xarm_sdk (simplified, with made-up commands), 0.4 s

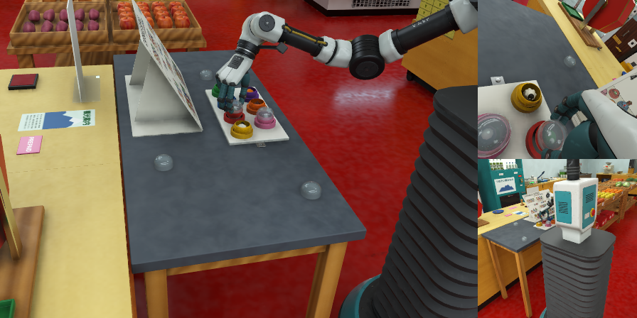R 578 -399 877, 0 0 -100, 79 61 0, 42, tips 15 17 124, 24 73 126, 5 73 125, -10 43 55, -22 42 51. Base. Camera 892 741 1463, -24 -80 -55, -97 25 5
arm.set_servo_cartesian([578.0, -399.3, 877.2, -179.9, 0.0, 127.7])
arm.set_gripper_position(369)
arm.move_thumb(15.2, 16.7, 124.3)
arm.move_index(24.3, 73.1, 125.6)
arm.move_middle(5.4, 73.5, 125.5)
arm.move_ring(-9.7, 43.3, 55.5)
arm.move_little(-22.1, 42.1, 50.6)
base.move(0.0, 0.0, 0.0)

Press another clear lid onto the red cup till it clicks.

arm.set_servo_cartesian([577.5, -399.8, 868.6, -179.9, -0.1, 127.6])
arm.set_gripper_position(236)
arm.move_thumb(17.2, 51.7, 114.2)
arm.move_index(22.3, 56.1, 121.6)
arm.move_middle(5.4, 56.5, 119.5)
arm.move_ring(-9.8, 42.7, 55.6)
arm.move_little(-21.7, 42.1, 50.5)
